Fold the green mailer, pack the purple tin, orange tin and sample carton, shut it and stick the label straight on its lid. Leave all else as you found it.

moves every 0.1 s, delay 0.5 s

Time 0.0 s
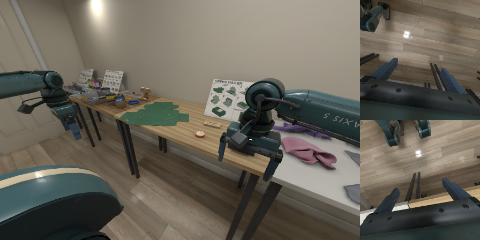C527 R542573310500600500418500557110e593529255 L384572356500600501418499558110e384519281 E535527

hold
R500498500 L500498500
R500493500e500493500 L500493500e500493500
R500487500e500486500 L500487500e500486500
R500480500e500480500 L500480500e500480500
R500476500e500478500 L500476500e500478500
R500472500e499475500 L500472500e500477500
R500475500e499477500 L500475500e500478500
R500478500e500478500 L500479500e500479500
R500480500e500479500 L500480500e500478500
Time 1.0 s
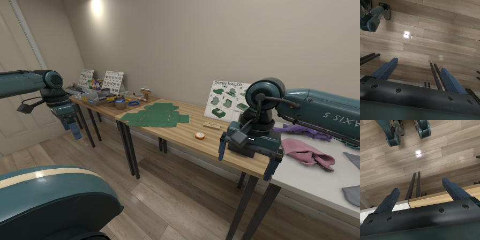C527 R542573310500600500418500557110e593530255 L384572356500600501418499558110e384520281 E535527

R500479500e500478500 L500479500e500478500
R500478500e500478500 L500477500e500478500
R500478500e500478500 L500478500e500478500
R500478500e500478500 L500479500e500478500
R500479500e500479500 L500480500e500479500
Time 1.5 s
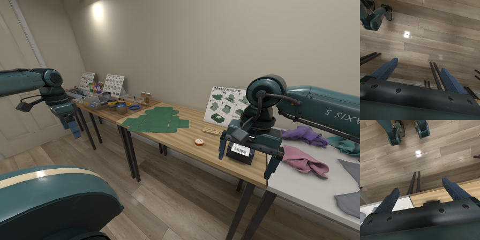C527 R542571310500600500418500557110e593530255 L384570356500600501418499558110e384520281 E535527

R500480500e500479500 L500479500e500479500
R500480500e500480500 L500479500e500479500
R500482500e501480500 L500482500e500479500
R500487500e501484500 L500488500e499482500
L500494500
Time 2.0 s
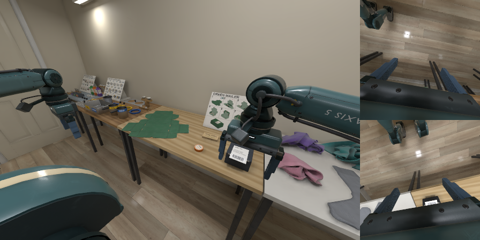C527 R542571310500600500418500557110e593530255 L384570356500600501418499558110e384520281 E535527

R500499500
L500500500
hold
hold
hold
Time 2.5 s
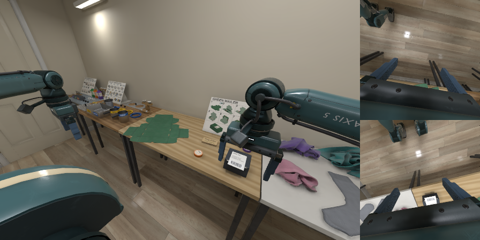C527 R542573310500600500418500557110e593530256 L384572356500600501418499558110e383519281 E535527

B501501500
B502503500
B503505501
B504508501
B506511501
B507513501
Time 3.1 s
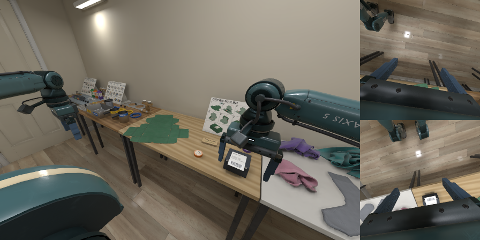C527 R542573310500600500418500557110e593530255 L384572356500600501418499558110e383519281 E535527

B509515501
B510517502
B511519502
B512521502
B514523502
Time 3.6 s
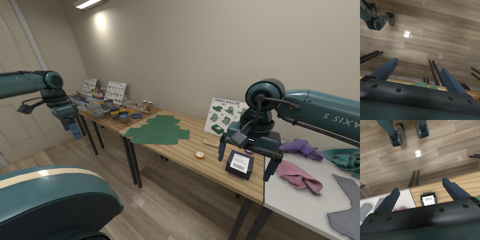C527 R542573310500600500418500557110e593530256 L384572356500600501418499558110e383519281 E535527

B515525502
B516528503
B516529503
B517531503
B518532503
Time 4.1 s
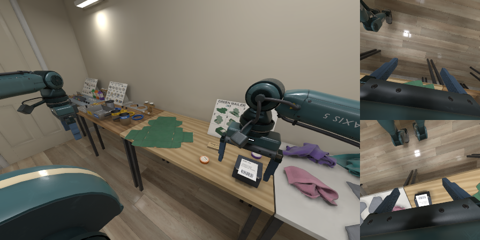C527 R542573310500600500418500557110e594530254 L384572356500600501418499558110e384519280 E535527

B520534503
B521535503
B521537503
B521538504
B522539504
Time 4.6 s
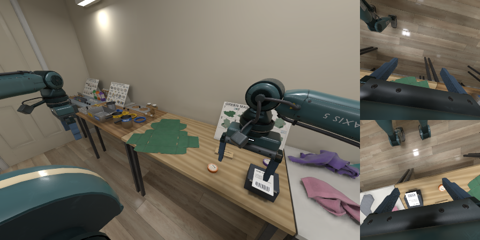C527 R542573310500600500418500557110e594530254 L384572356500600501418499558110e384519279 E535527

B523539504
B523540503
B523540504
B523541504
B524541504
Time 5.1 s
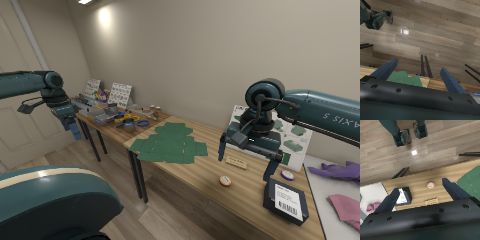C527 R542573310500600500418500557110e594530253 L384572356500600501418499558110e385519279 E535527

B524542504
B524542504
B524542504
B524541504
B524541504
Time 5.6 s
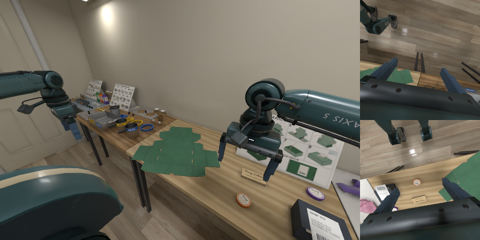C527 R542573310500600500418500557110e594530253 L384572356500600501418499558110e385519279 E535527

B523541503
B523540503
B522539504
B522538504
B521537504
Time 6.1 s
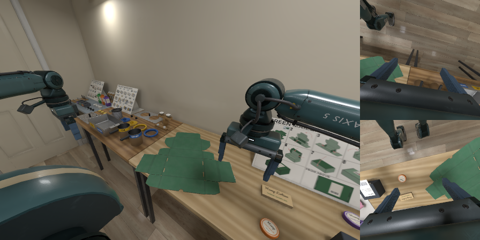C527 R542573310500600500418500557110e593530256 L384572356500600501418499558110e383519281 E535527

B521536503
B520535503
B519533503
B518531503
B517530503
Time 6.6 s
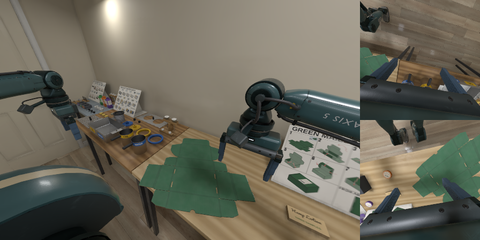C527 R542573310500600500418500557110e594530253 L384572356500600501418499558110e384519279 E535527

B516528503
B515526503
B515525502
B513523502
B512521502
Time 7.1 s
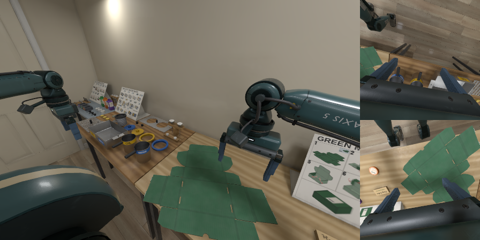C527 R542573310500600500418500557110e593530256 L384572356500600501418499558110e383519281 E535527

B511518502
B509516501
B508514501
B507512501
B505509501
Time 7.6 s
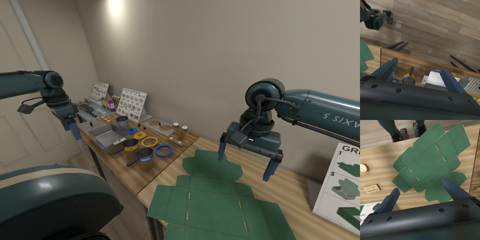C527 R542573310500600500418500557110e594530254 L384572356500600501418499558110e384519280 E535527

B504506501
B502504500
hold
hold
hold
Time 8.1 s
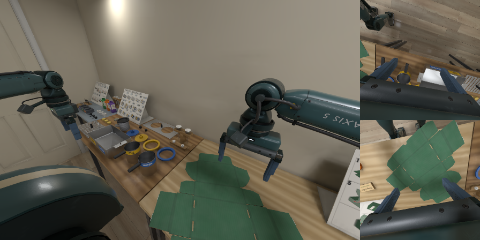C527 R542573310500600500418500557110e594530255 L384572356500600501418499558110e384519280 E535527

hold
hold
hold
E495502
E474509
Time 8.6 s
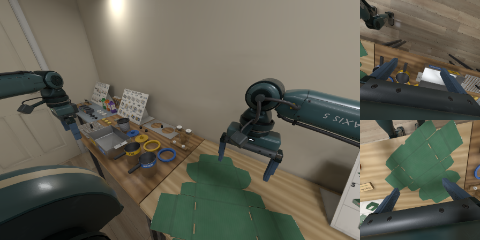C527 R542573310500600500418500557110e593530256 L384572356500600501418499558110e384519281 E535527

E442521
E408533
E383542
E374546
E382543
E407533
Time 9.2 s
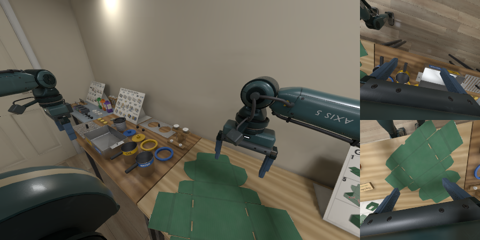C528 R537572313500600500415500553110e591529260 L377572350500600501416499554110e381519275 E532528

E443520
hold
hold
hold
hold
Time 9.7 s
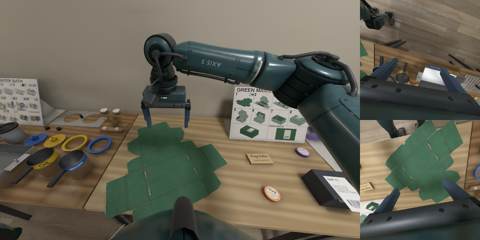C540 R482567321500600500400500497110e556524308 L328566263499600500400499497110e373513203 E498540

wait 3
R499500499
R496501496498499502500
R493503493496499504500e500500500
R489504490494499506500e501500500
R486503486492499507500e500501500
R482504482490498509500e500505501
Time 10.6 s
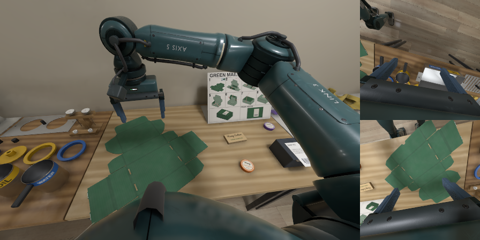C543 R468566319500600500402500483110e543523316 L324565239499600500401499483110e377512186 E490543

R478503479488498512500e500504501
R475501477486499514500e501504501
R473498475484501515500e501507502
R470494473483502516500e500508502
R468490473481503518500e501506501
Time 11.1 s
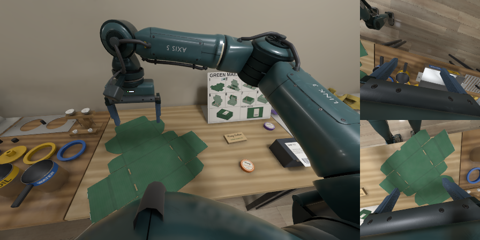C543 R463567313490599490402489481110e543523316 L324565239499600500401499483110e377512186 E490543

R466486475480505519500e501507501
R464480480479508520500e501507501
R463476485478511520500e501507501
R463473492477514520500e502511502
R464471501476518520500e502510502
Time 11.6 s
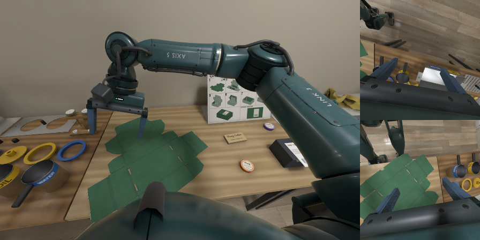C543 R448567300465587464409459489110e543527317 L324565239499600500401499483110e377513186 E490543

R466471512476521518500e502508501
R469475523477524516500e502510501
R472480534477527514500e502510501
R477488544477529510500e502510501
R483498552478532507500e502511501
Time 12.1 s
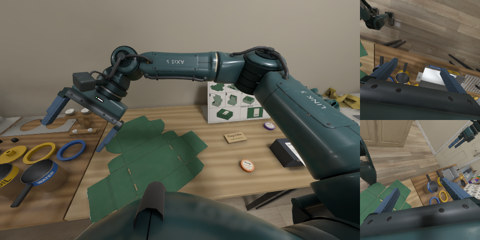C543 R430555292431550447431432526110e543531318 L324565239499600500401499483110e377512186 E490543

R490509557478534503500
R498522561479534499500
R507533562480535495500e501512501
R516545560480535491500e500512501
R525556555480535487500e501511500
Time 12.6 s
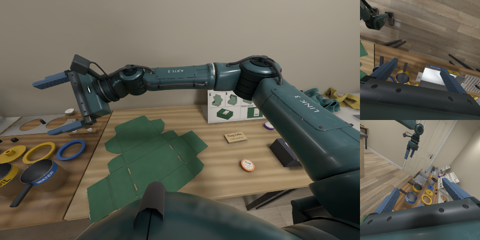C543 R416544306406514470468439573110e543533318 L324564239499600500401499483110e377512186 E490543

R534562550481534483500e499508500
R544565544481532479500e500508500
R551566536480530477500e500508500
R556563527479527476500e499506500
R556557517479523476500e500508499
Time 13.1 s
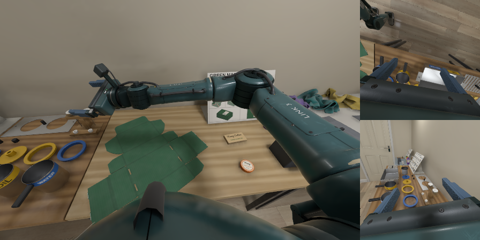C543 R418561340407520531526475593110e544542318 L324565239499600500401499483110e377512186 E490543

R553548509480519478500
R549541502479516480500
R544533497479513482500
R537525492480510485500
R531519489481508488500
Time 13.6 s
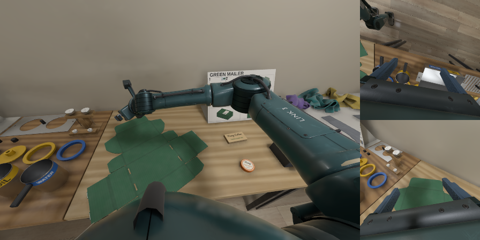C543 R440590358445561556563487576110e544544318 L324564239499600500401499483110e377512186 E490543

R526514489482506491500
R522510489483505493500
R518508489485504495500
R513505489487502496500e500502500
R510503491489502497500e500499500
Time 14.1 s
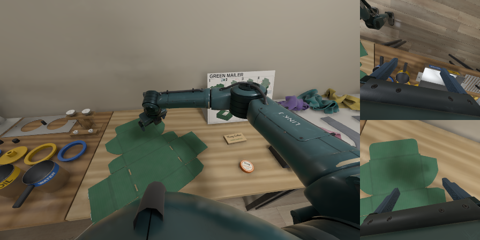C543 R466613358487593534579489561110e544549318 L324566239499600500401499483110e377513186 E490543

R506501493492501498500e499499500
R504500496495501499500e499499500
R502500497497500500500
hold
hold
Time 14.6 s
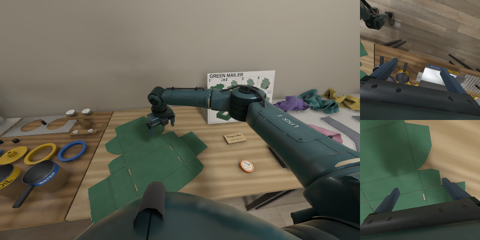C543 R476617352499600507582497557110e545550318 L324565239499600500401499483110e377513186 E490543

hold
L501501501500501500500
L503506504500503499500
L506513510501506497500
L510520517501511495500e490515507
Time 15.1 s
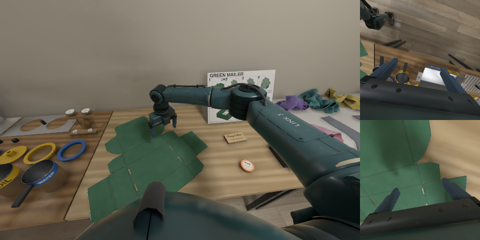C543 R477617350500600500582500557110e545550318 L324565239499600500401499483110e377512186 E490543

L515527525501516494500e487522509
L521532532502520493500e485525513
L527534539503524492500e484527518
L534535546504528492500e483531523
L541534551504532492500e483533529
L549531556505536493500e484532535
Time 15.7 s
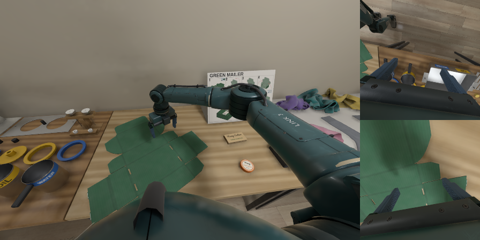C543 R477617350500600500582500557110e545550318 L329573246506600501400506499110e374518188 E490543

L555526559507539494500e487527540
L561519560508542494500
L566513558508544496500
L569506554509545498500e496518554
L570500549509545500500e501510555
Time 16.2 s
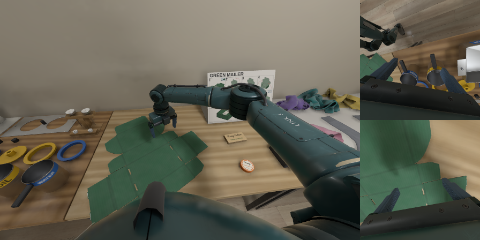C543 R477617350500600500582500557110e545550318 L345590268519598500412517544110e367531198 E490543

L569494544509544501500e505503556
L568492537509543503500e509499555
L564489530509542504500e512494551
L558487523508539505500e514489546
R500500500 L552487517507536506500e515488541
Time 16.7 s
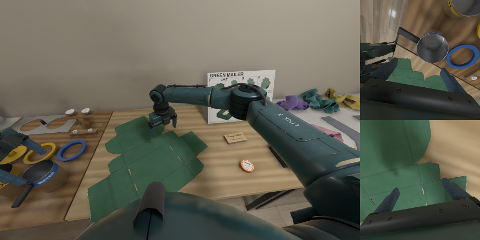C543 R477617350500600500582500557110e545550318 L379598298525597495472512595110e362544223 E490543

L545489513506532506500e517489536
L538491508505528506500e516489530
L530492506505523506500e514486523
L524493503504518505500e512488518
L516495502502512503500e509493513
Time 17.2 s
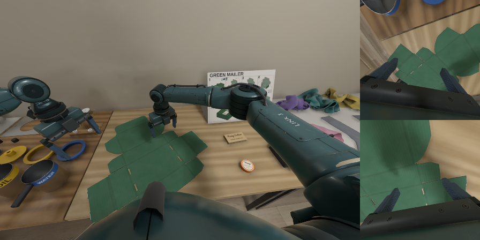C543 R477617350500600500582500557110e545550318 L413592315513599494546499589110e368542251 E490543

L509497501501507501500e505497507
Le502497502
L501500500500501500500
hold
hold
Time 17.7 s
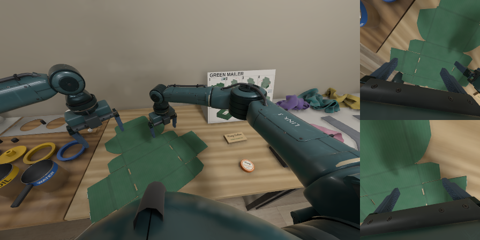C543 R477617350500600500582500557110e544550318 L431588318500600499581500559110e376535267 E490543

R500512499500500499480 L500524500500499500480
R501525499 L500548500
R501532499 L499560500
R500529499 L499557501
R500522499 L500557500
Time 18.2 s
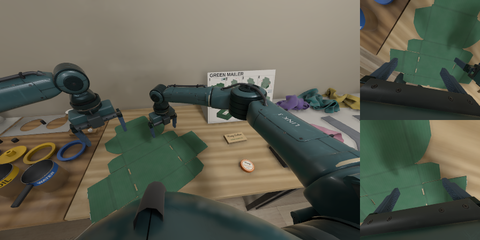C543 R477617350500600500582500557110e545550318 L432587318500600500583500556110e377534267 E490543

R500514499 L501556500e505521504
R500509500 L501549500
R500509500 L500539500
R500510500 L500529500
R500510500 L500521500
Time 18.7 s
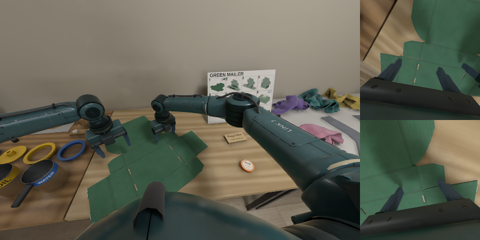C543 R477630350501600500582500557090e543556317 L431612318500600499582501557090e377544268 E490543

R501511500 L500511501
L499508501
hold
hold
R505508502500503499500 L501506505500502500500
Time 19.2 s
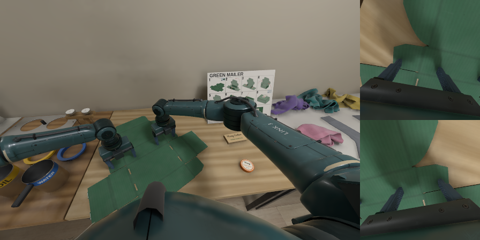C543 R477633350500600500582500557089e542559316 L431634319500600500582501557090e380554271 E490543

R510506504500505499500 L504505511500504500500
R521505508500510499500e515497503 L509505523500509500500
R530505511500513499500 L514505533500512500500
R535505512500515499500 L519505539500515500500
R537505511499516499500 L522505540500516500500
R536505511499517499500 L522505540500516500500
R534505509500516499500 L523505538500516500500
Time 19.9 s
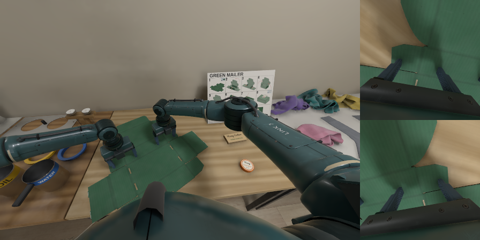C543 R479633351499600500585500553089e545558317 L433634322500600500585500553089e383555274 E490543

R528505506500513499500 L520505530500513500500
R521505505500510499500 L515505522500509500500
R512505503 L508505513501505500500
R507505502499502499500 L504505506
L502505503500501500500
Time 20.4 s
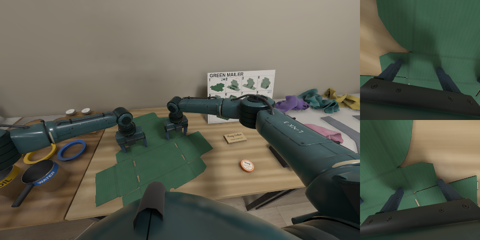C543 R494633356500600500595500531090e556558317 L441634339500600500595500532089e396557285 E490543

hold
L501505501
hold
R502504501 L501503501
R502495501 L500495501e498494500
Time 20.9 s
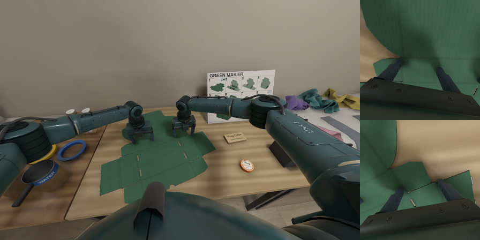C543 R502633358500600500598500517089e562558317 L447634348500600500598500518090e406558290 E490543

R501487502500499500500 L498487499500499500500e493490498
R493485509500490502500 L485485490501495499500e477490489
R487491515499481503500 L470490478501490498500e463493479
R488502514499484503500 L461495474500487497500e457493471
R493510509500492502500 L463499475500487497500e463495472
R498515504 L475505482500491498500
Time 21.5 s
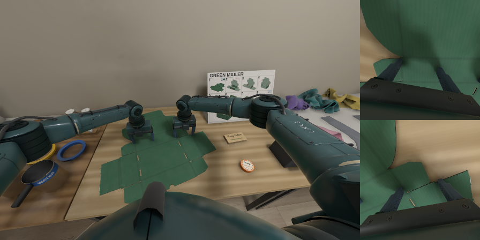C543 R503632357500600499599500517090e563557316 L448633348500600500598500517090e406557290 E490543

R499514501 L486512490500495499500
R500510500500500500500 L495515496
L498514499
L500510500
hold
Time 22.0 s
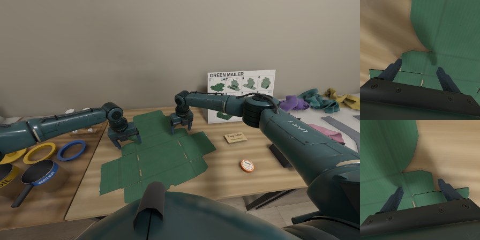C543 R499631363496600498593504537090e557557317 L432629338504600502593496535090e389553280 E490543

hold
R497503499 L502502502
R494501498 L505500504
R492501497499500502500 L507500505501500498500
R492501497 L507500504
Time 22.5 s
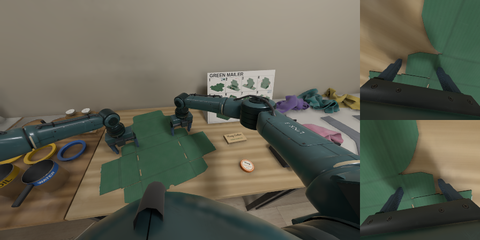C543 R498634363497600499593503537090e556559317 L430634336504600502592496538090e387556277 E490543

R493501497500500501500 L506500502
R496501498500500499500 L503500501499501501500
R498499499502499494500e489493502 L501498500497501506500
R497494499504499490500 L502493501496500510500
R495486498 L504485502
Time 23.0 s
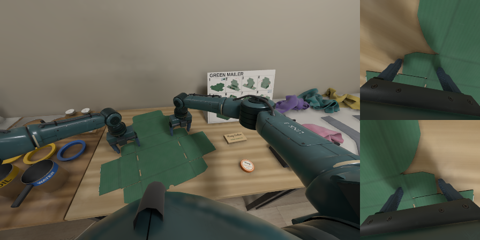C543 R497633363496600498593504537091e555559317 L431634337504600502592496538091e388556278 E490543

R492478497499500501500 L507477503501500499500
R488471495496500510500 L512471505504500491500
R486472494494500515500 L514472506506500486500
R496487498494500516500 L504487502506500483500
R508505503493500516500 L492504496506501483500
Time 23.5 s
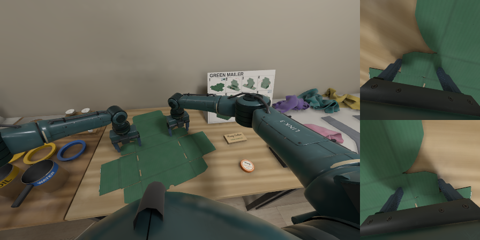C543 R496632362506600502593493537091e551557317 L432632337494600498592506538091e392555281 E490543

R514517505493500516500 L486516494506500483500e476511471
R512519505494500516500 L488519495507500484500
R506514503494501515500 L495514498507500485500
R498506499495501513500 L503506501505500487500
R493496497497500508500 L507495504503500492500
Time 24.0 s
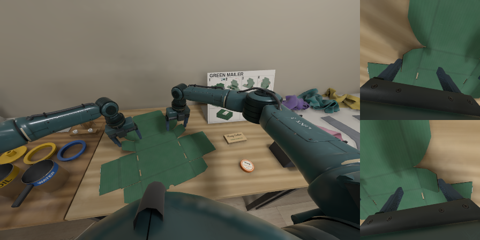C543 R494623361484599493591517537090e559555317 L434623338516598506591482537090e384553275 E490543

R492488497499500503490 L508487503501500497490
R491482497e500489503 L509482503
R490481496500500500482 L510481504500500500480
R489483495 L511483505
R487486494500500500482 L513486505500500500482
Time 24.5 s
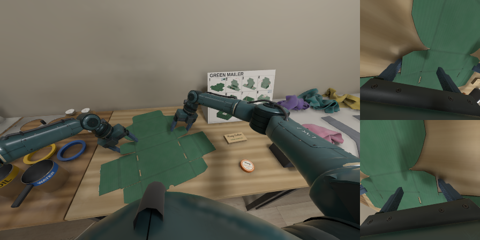C543 R496628362462591485585541533090e565563315 L433629337538591515584459534090e378558265 E490543

R484490494 L516490506
R482493493500500500482 L517494507500500500482
R481499492 L518499507
R482505493500500500485 L518504507500500500485
R482512493 L519511507
